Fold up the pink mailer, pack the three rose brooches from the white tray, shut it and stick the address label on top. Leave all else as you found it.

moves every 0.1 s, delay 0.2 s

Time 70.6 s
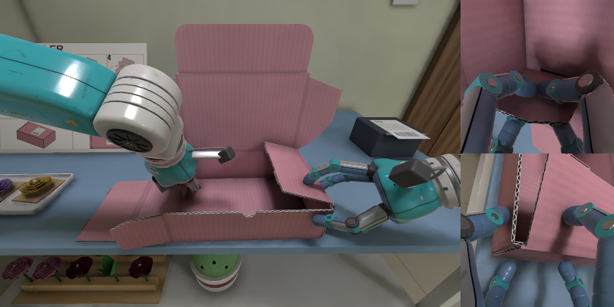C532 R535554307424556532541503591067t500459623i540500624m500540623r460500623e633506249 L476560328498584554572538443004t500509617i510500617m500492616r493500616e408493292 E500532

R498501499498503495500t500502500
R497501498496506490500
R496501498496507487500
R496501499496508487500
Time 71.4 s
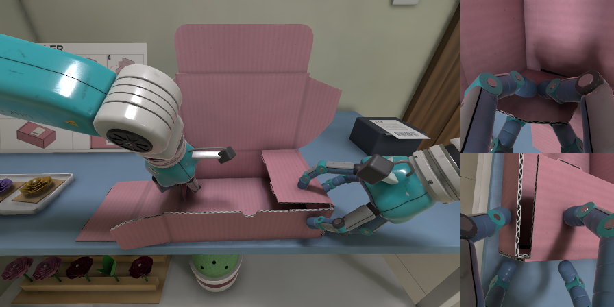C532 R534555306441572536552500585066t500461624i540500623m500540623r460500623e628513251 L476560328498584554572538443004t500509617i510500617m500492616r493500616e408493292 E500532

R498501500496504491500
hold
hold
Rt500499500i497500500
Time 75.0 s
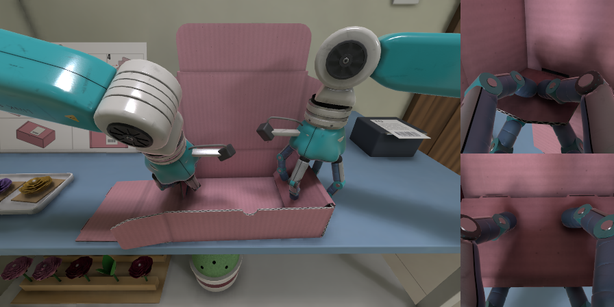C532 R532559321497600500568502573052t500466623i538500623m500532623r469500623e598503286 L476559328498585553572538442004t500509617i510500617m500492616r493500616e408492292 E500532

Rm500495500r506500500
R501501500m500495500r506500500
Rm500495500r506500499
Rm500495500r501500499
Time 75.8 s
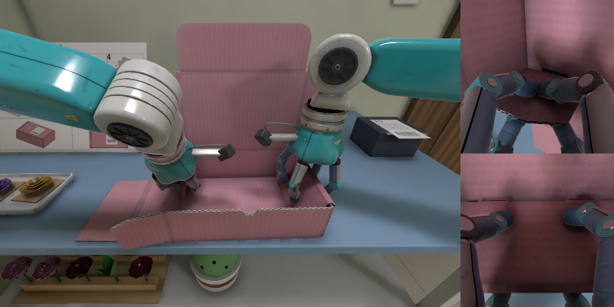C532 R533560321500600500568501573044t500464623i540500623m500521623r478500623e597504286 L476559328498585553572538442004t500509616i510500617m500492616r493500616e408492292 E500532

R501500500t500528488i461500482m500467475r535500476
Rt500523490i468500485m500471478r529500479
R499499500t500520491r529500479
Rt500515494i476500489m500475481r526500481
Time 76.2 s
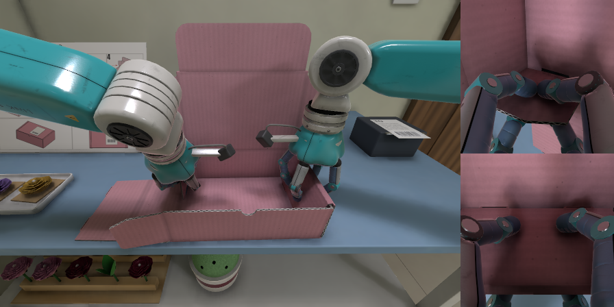C532 R534560321500600500568501573029t500472621i531500621m500515621r485500621e597504286 L475559328498585553572538442004t500509617i510500617m500492616r493500616e408492292 E500532

Rt500514494i479500489m500476483r524500483
hold
Rt500514493i478500488
Rm500476481r524500481
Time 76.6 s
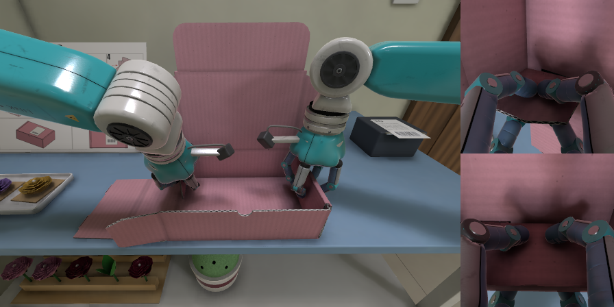C532 R534561321500600500568500573012t500481618i519500618m500507617r494500617e597504285 L475559328498585553573538443004t500509617i510500617m500492616r493500616e407492292 E500532

hold
R497498500500500500500 Lt500492494
R496499500500500497500 Lt500497498i489500493m500510494r509500494
R496499500500501494500 L502500497499501499500t500511506i509500505m500490506r490500506
R496500500500501492500 L500493495496502498500t500507505i504500504m500495505r494500505
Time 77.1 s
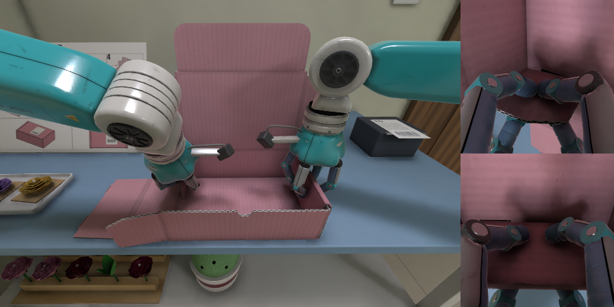C532 R534561321501600500568500573012t500481619i519500619m500506618r494500618e597504286 L475559328498585553573538443005t500510617i510500617m500492616r493500616e407492292 E500532

R496500500500500491500e485495508 L496484493493503496500t500502502i499500501m500500501r499500502
Re490495506 L490471491490504493500t500504502i507500503m500493503r492500503
L486464485487504491500r491500503
R500500499500501499500 L482466473486503493500r489500504
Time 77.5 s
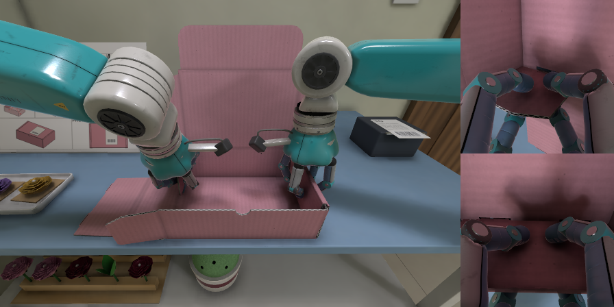C532 R533561321512599500568492573012t500482619i519500619m500507619r494500619e592502288 L474556327501587549572533439016t500516621i513500620m500487621r487500620e405490292 E500532

L480473461486502497500t500502501r496500501
L480483452487501500500
L483491449488500501500
L486497451489500502500r501500500
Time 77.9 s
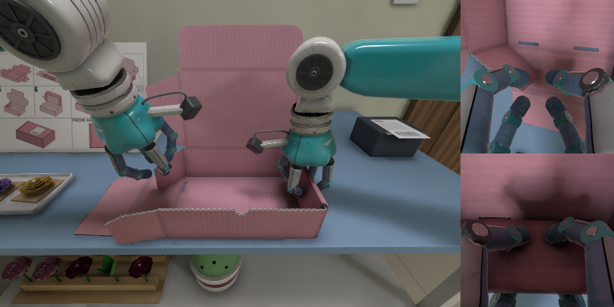C532 R533561321513599500568491573011t500482619i519500619m500507619r494500619e591502289 L468543315512594531572513431026t500520623i519500623m500481623r479500624e391480287 E500532

Rm500475479r525500479 L488498456490500502500
L491499466492500501500
L494499476495500500500
L498499488497500500500
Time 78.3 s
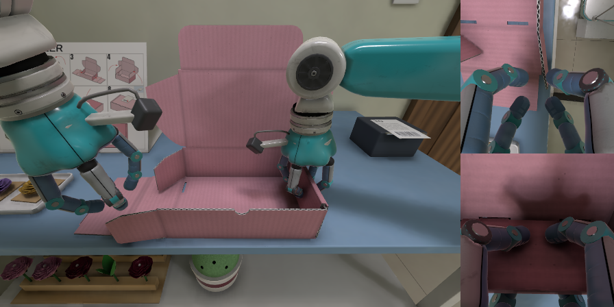C532 R533561321513599500568491573011t500482619i519500619m500507619r494500619e591502289 L461541294510598515571504430027t500520623i520500623m500480623r480500623e384478283 E500532

L500499496
hold
hold
hold
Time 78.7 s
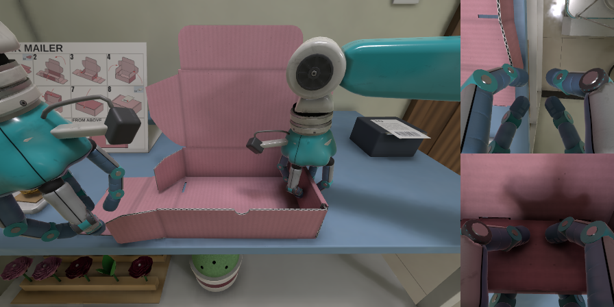C532 R533561321513599500568491573011t500482619i519500619m500507619r494500619e591502289 L460541288510599510571500430027t500520623i520500623m500480623r480500623e382479282 E500532

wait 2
Le499515496
Le498526493
L499500499e499530491
Le499525492
L500499499
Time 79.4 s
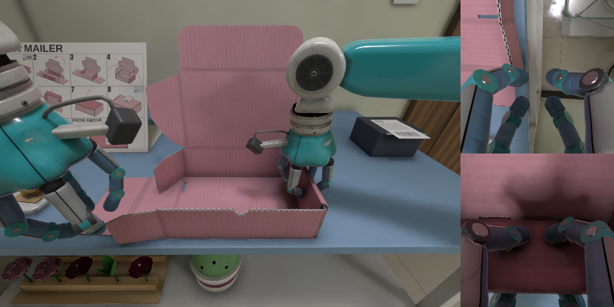C532 R533561321513599500568491573011t500482619i519500619m500507619r494500619e591502289 L460541288510599510571500430027t500520623i520500623m500480623r480500623e382484281 E500532

hold
hold
R504500499 L505502498
R508500499 L510506496
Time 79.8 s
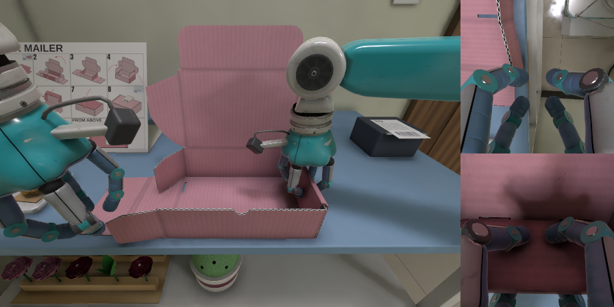C532 R533561321513599500568491573011t500482619i519500619m500507619r494500619e591502289 L459541288510599510571500430027t500520623i520500623m500480623r480500623e382490279 E500532

R511500499 L512507495
R512500499 L511508494
R512500499 L506512494500500499500
R510501499 L502517495500501497500
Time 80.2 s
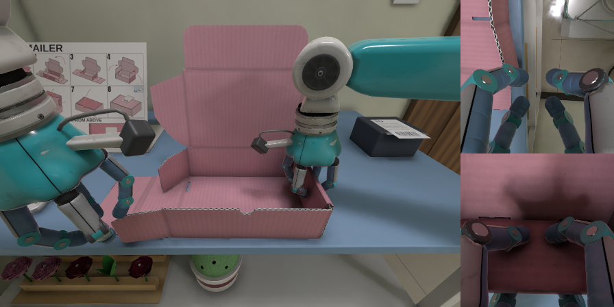C532 R536561321513599500568491573011t500482619i519500619m500507619r494500619e593501288 L463544287510599510571500430027t500520623i520500623m500480623r480500623e385493280 E500532

R506501499 L500525501501501495500
L500530510502500494500
Rt500511494i481501490m500477481r523501482 L499523523504500493500
Rt500512494i480501489m500476480r524501481 L497511534507500493500
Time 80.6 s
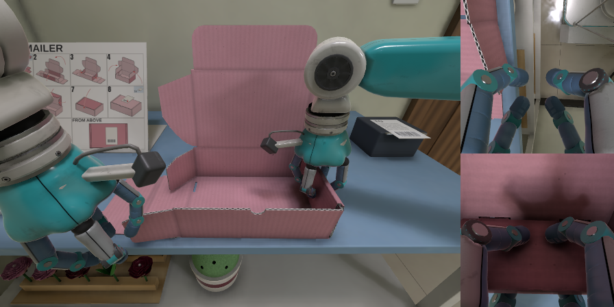C532 R539561321513599500568491573011t500482619i519500619m500507619r494500619e596501287 L465552286514598511570498429027t500520623i520500623m500480623r480500623e385498278 E500532

Rt500513493i478501488m500475479r525501479 L499501540508500492500
Ri479501488 L505498541505500490500
Ri479501488m500475478 L516496537500501488500i501500501
L526496532496502488500
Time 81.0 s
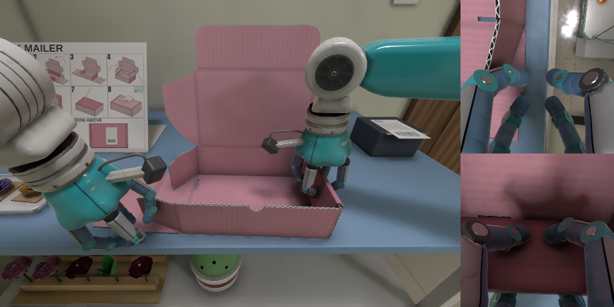C532 R540561321513599500568491572012t500481619i518500619m500507619r494500619e597501287 L464558299524595519570496429027t500520623i519500623m500480623r480500623e381500274 E500532

L534495523489503489500i502500501
L538494514483504492500i502500501
L538493502482504497500
L535495491484503503500t500501501
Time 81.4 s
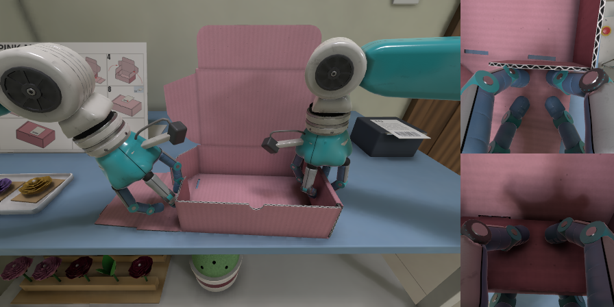C532 R540561321513599500569491572012t500482619i519500619m500507619r494500619e597501287 L474557312540591511566480428026t500519623i519500623m500480623r480500623e387501278 E500532

L525497487489502505500
L516498488493502504500i500500499
L507498493496501503500t500502500
L500499498500500501500t500502500
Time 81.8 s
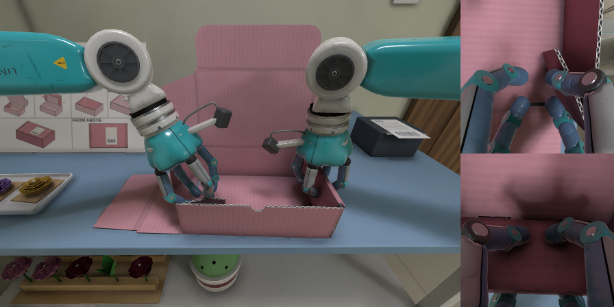C532 R540561321513599500568491573012t500482619i519500619m500507619r494500619e597501287 L488555311540591489563464432026t500519623i520500624m500480623r480500623e401501286 E500532

L484500507507498496500
L467501513513497492500
L457503508516496490500
L455505500517496489500
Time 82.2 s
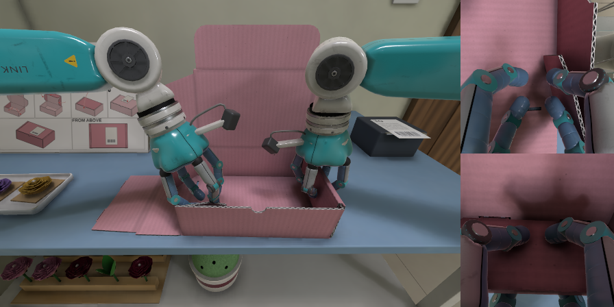C532 R540561321513599500568491573012t500482619i519500619m500507619r494500619e596501287 L488555310540591490563465431027t500521623i520500623m500480623r480500623e400501286 E500532

L455506496517496489500t500499500
L457505498516497488500
L465504512515498483500
L473503528515498478500
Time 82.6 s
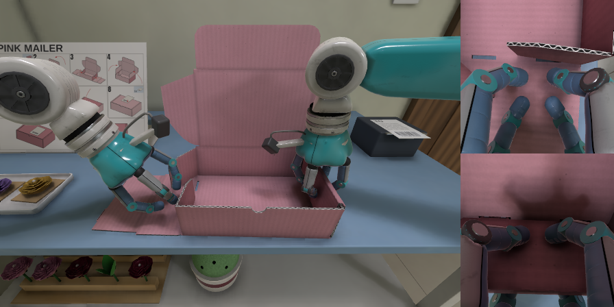C532 R540561321513599500568491573012t500482619i519500619m500507619r494500619e597501287 L469557313553583514563472427027t500521623i520500623m500480623r480500623e378502270 E500532

L481503539513498479500e497517482
L489503541511499482500
L506503535508500487500
L519502524504500493500
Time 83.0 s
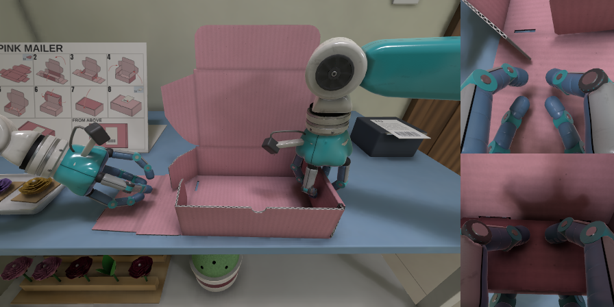C532 R540561321513599500568491573012t500482619i519500619m500507619r494500619e597501287 L457558323573561532558471424026t500520623i520500623m500480623r480500623e370505257 E500532

L525499505499500503500
L523496487495500512500
L520493482493499519500e501466528
L518492487491499524500
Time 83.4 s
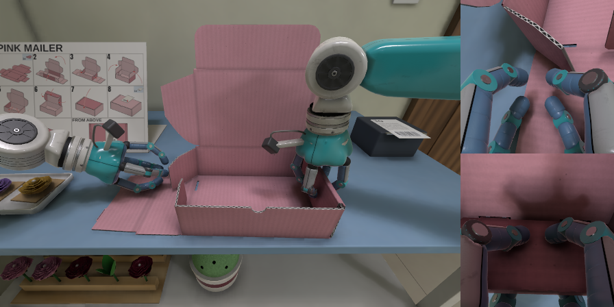C532 R540561321513599500568491573012t500482619i519500619m500507619r494500619e597501287 L463559333578552535555469422026t500520623i520500623m500480623r480500623e377512261 E500532

L521490494492497527500
L529489497495496526500
Ri479501488m500474477r525501478 L536490499500495523500
L538492503506495518500
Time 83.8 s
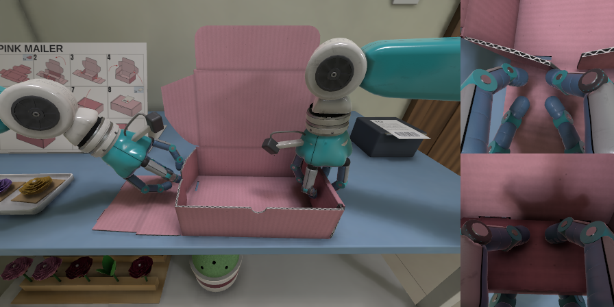C532 R540561321513599500568491573012t500482619i519500619m500507619r494500619e597501287 L471558328556578528564480426026t500520623i520500623m500480623r480500623e382501274 E500532

L535494507510496514500i500500501
L526497508509497509500
L516498508506498506500i501500501
hold
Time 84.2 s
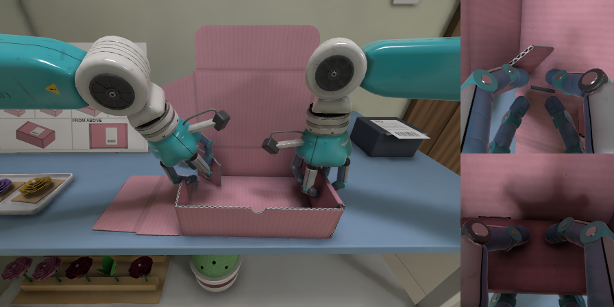C532 R540561321513599500568491573012t500482619i519500619m500507619r494500619e597501287 L486555329531588536571504430026t500520623i519500622m500480623r480500623e401500287 E500532

L497496500499500498500
L483487495493503491500i502500501
L472480493488505485500e456495484
Ri479501488r525501478 L468480491487506481500e452497477
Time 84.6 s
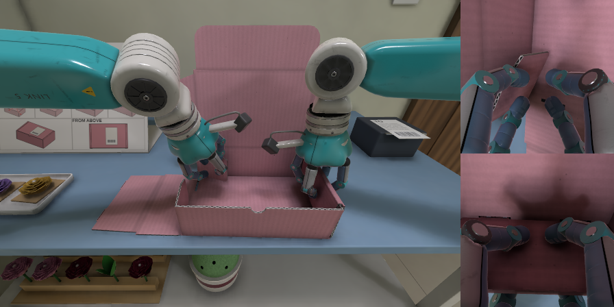C532 R540561321513599500568491573012t500482619i519500619m500507619r494500619e596501287 L489555331527587541572510432026t500520623i519500623m500480623r480500623e406500288 E500532

Ri479501488r525501478 L467484490487506480500i501500500
Ri479501488r525501478 L465487490487506481500
R500500499500500500500i479501488r525501478 L461494489488506482500t500507500i506500499m500493500r493500500
R500499499500500502500i479501488r526501478 L454504488490505482500t500515500i514500499m500485500r485500500
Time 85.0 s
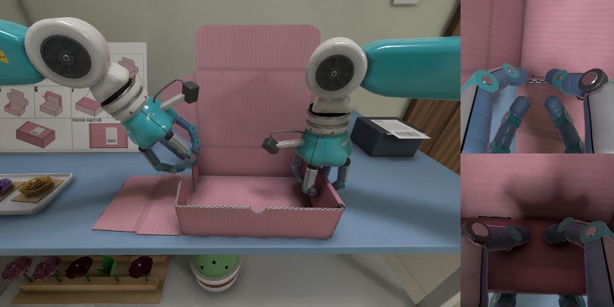C532 R540561321513599500568491573012t500482619i519500619m500507619r494500619e597501287 L477547327551583522565480427026t500520623i520500624m500480623r480500623e387497280 E500532

R500498499500500503500i479501488r525501478 L448512486492504481500t500519500i518500500m500481500r481500500
Ri479501488r525501478 L446515486494504481500i515500500
R500498499500500501500t500509496i485501493m499478483r521501484 L447516488495503483500t500507500
R501499499500500503500t500507497i488501494m499480485r519501486 L452517492496502487500
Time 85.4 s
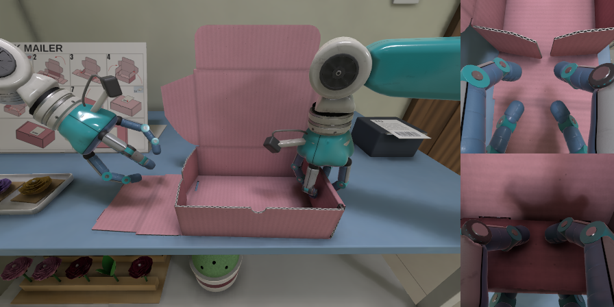C532 R540561321510599500568493573012t500482619i519500619m500507619r494500619e598501286 L458548322572569507551453428050t500533623i531500623m500469623r469500623e372500264 E500532

R502499499500500504500i488502494m499480485r519501486 L459516495498502491500
R503499499500500505500t500507497i489502495m499482486r517501487 L471513497500501494500
R502498500500500504500i489502495m499482486r517501487 L481509498500500496500
Ri489501495r517501488
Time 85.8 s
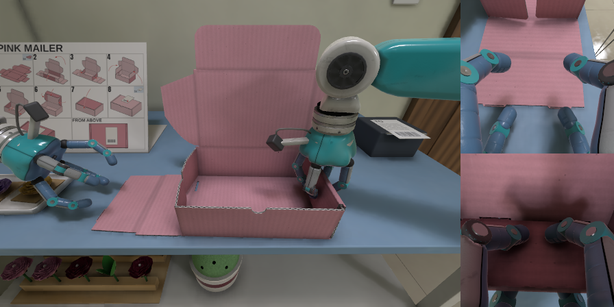C532 R540561321506600500569496573012t500481620i519500619m500507619r494500619e600502285 L438555319585553501538440429066t500540623i540500623m500461623r461500623e368507253 E500532

R500499499500499501500i489501494m499482486r517501487 L498500500
R500499499i489501494r517501487
Rt500509496i487501494m499480485r519501486
R501499499500500501500t500510495i486501493m499479484r520501485
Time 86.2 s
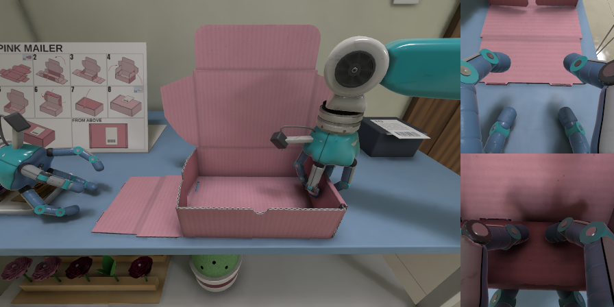C532 R540561321502600499568499573013t500481620i519500620m500507619r494500619e602502284 L432557319587550501536439429066t500540623i540500623m500460623r461500623e368509251 E500532

R502499499500500504500t500507497i489501495m499482487r517501488
R503499499500500507500i489501495m499482487r517501488
R504499499500500509500t500509495i487501493m499481485r519501486
R503500499501500507500i487501493m500482487r519501486
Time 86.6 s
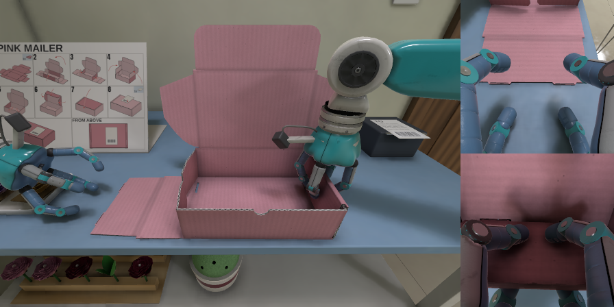C532 R541561321500600499568501573013t500481620i519500620m500507619r494500619e603502283 L433558319587550501536439429066t500540623i540500623m500460623r461500623e368509251 E500532

R502499500501500504500t500508496i488501495m500484489r517501488
R500499500t500510494i485501492m500481486r520501485
Rt500508496i488501494m500484489r517501488
Ri488501494r517501488
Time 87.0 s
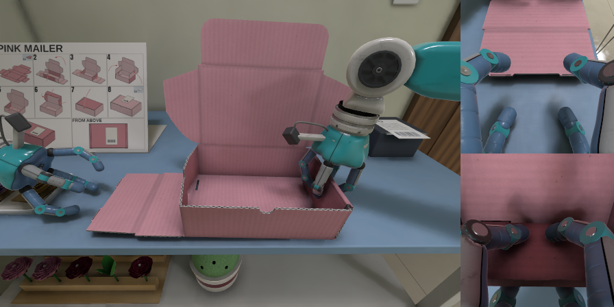C532 R542561321490600500568507573013t500481620i519500620m500507619r494500619e607503281 L433557319587550501536439429066t500540623i540500623m500460623r461500623e368509251 E500532

R500499499500500502500i488501494r517501488
R502500499500500505500
R503500499500501507500
R504500499500501508500t500510495i487501493m500482488r518501487
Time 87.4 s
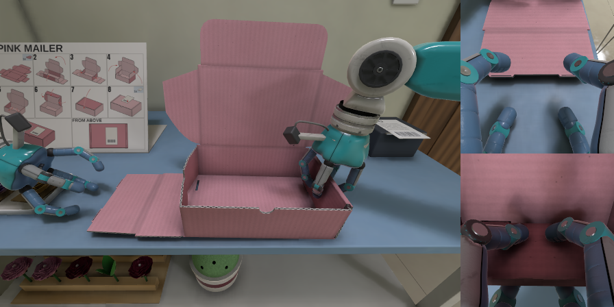C532 R542561321489599500568507573013t500480620i519500620m500507619r494500619e607503280 L433557319587550501536439429066t500540623i540500623m500460623r461500623e368509251 E500532

R503500499500500507500t500512493i483501490m500479484r521501483
R502500499500500504500t500514492i480501488m500477481r524501481
Rt500515491i478501487m500475480r525501479
hold
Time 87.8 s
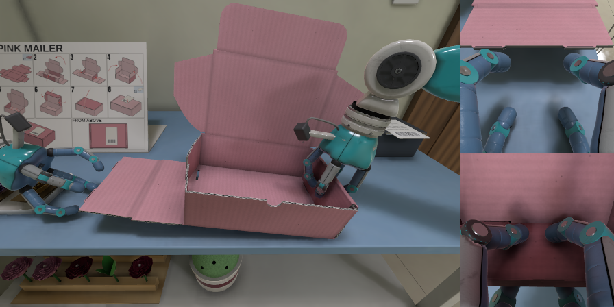C532 R543561321480598500567514573012t500481620i519500620m500506619r494500619e611505277 L432557319587550501536439429066t500540623i540500623m500460623r461500623e368509251 E500532

hold
L512485496
L523474494
L527479496500499500500
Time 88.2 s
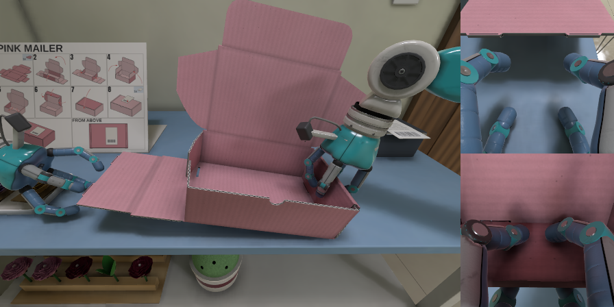C532 R543561321479598500567515573012t500481620i519500620m500506619r494500619e612505276 L433557319587550501536439429066t500540623i540500623m500460623r461500623e368509251 E500532

R499499499500500499500t500512493i481501489m500478483r522501482 L526492499
R496499499500500492500t500514492i478501487m500476480r525501479 L526498500
R492498500500500484500 L526498500500500499500
R491499500500500479500 L521494499500500495500
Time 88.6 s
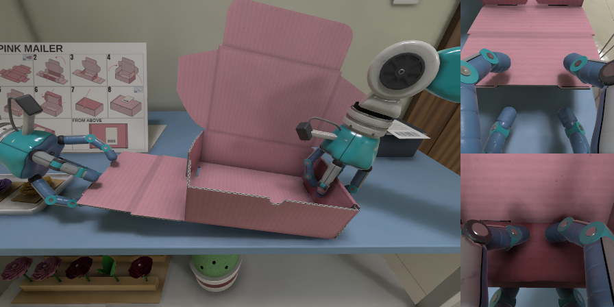C532 R543561321479598500567514573012t500481620i519500620m500506619r494500619e611505277 L443550317586550501537439430066t500540623i540500623m500460623r460500623e368507252 E500532

R491499500500500479500 L517488499500500491500
R494499499500500484500 L517478499500500489500
R497499499500500489500 L521471500500500487500
R500500499499500492500 L524470500501500486500
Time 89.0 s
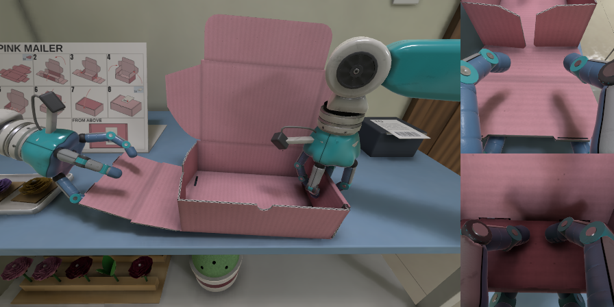C532 R540561321506600501568496573011t500482619i519500619m500507619r494500619e600502285 L452548317590544501532437430066t500540623i540500623m500460623r460500623e371510254 E500532

R500500499499500493500 L526474500501500484500
R500500500500500495500 L527479500500500483500r502500500
Ri478501487m500475479r526501478 L527485500500500484500r503500500
L527490499500500486500
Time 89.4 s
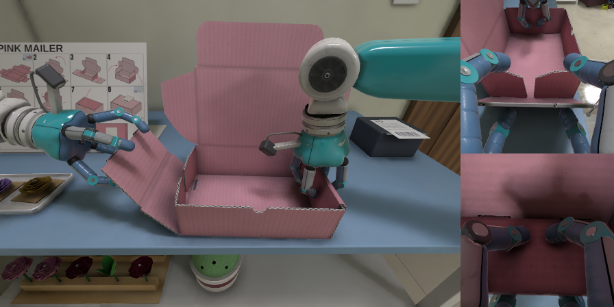C532 R539561321518598500567487573012t500482619i519500619m500507619r494500619e594501288 L462536317597525501519432429066t500540623i540500623m500460623r459500623e374515254 E500532

L525493499500500488500r503500500
L521496499500500492500
L516498500500499495500
R501500500500500500500 L508504500500499494500
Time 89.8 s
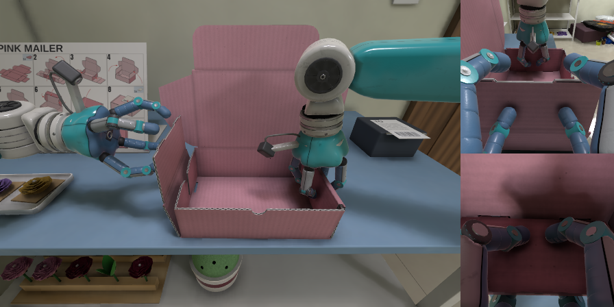C532 R539561321519598501567486573012t500482619i519500619m500507619r493500619e594501288 L473531317600504501504429429066t500540623i540500623m500460623r460500623e383524255 E500532

R501500500500500502500 L502510499500500493500
R501500499499501502500i479501487r526501477 L500518499
R501500499499501502500i479501487r526501477 L501523499500500501500r498500500
R501500499500500503500t500510495i481501490m500477482r523501481 L503523499500500512500
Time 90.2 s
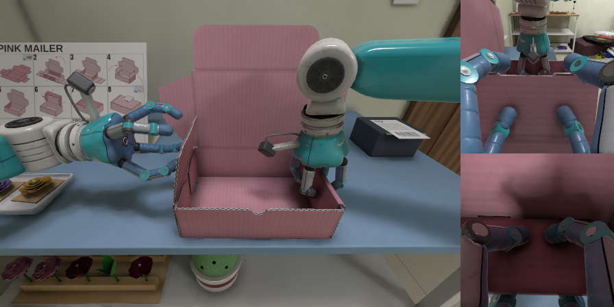C532 R539561321517598501567488573012t500482619i519500619m500507619r494500619e595501288 L477533318600495501497429429066t500540623i540500623m500460623r463500623e389529254 E500532

R501500500500500503500t500511494i480501489m500476480r525501479e506498499 L506521499500500522500r496500501
R500499500500500503500t500513493i479501487m500475478r526501477 L509517499500501529500m500496501r494500501e480467524
R499499500500500504500i479501487r526501477 L510512500500501532500m500495501r493500502
Ri478501487r526501477 L510507500500500532500r493500502
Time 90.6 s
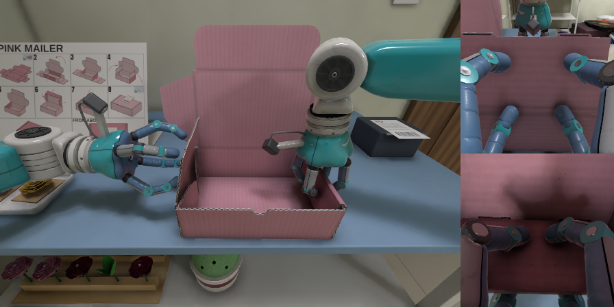C532 R540561321513599500568491573011t500482619i519500619m500507619r494500619e597501287 L478542318599510501508430429063t500540623i540500623m500463622r465500622e387527256 E500532

Rt500512493i479502487r526501477 L510506499500499531500
Ri479502487r526501477 L510505499500500531500m500499500r496500501
Ri479502488m500475479r526501477 L510505500500500531500i497500501m500501500
Ri479502488r526501477 L509504500500499531500r499500500
